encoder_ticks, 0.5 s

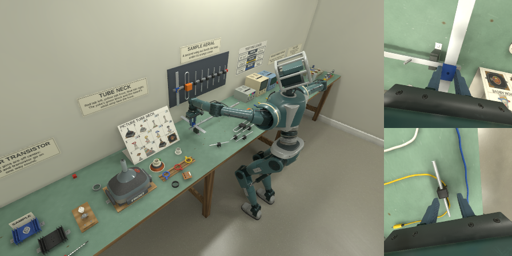R joints 82 105 -104 98 -91 68 -94, 264 -587 53, 0 -1 -100, -100 4 0, 44. L joints 102 44 -122 66 -72 73 15, 564 373 116, 1 0 -100, 2 100 0, 29. Torso joints 353. Base. Camera -446 1325 1113, 58 -55 -60, -68 -74 1
2977,3241,870,3167,1008,2825,978,44,3209,2554,664,2796,1224,2874,2218,29,353,0,0,2048

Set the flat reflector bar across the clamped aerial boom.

2977,3241,870,3167,1008,2825,978,44,3189,2546,663,2783,1222,2863,2215,20,353,0,0,2048
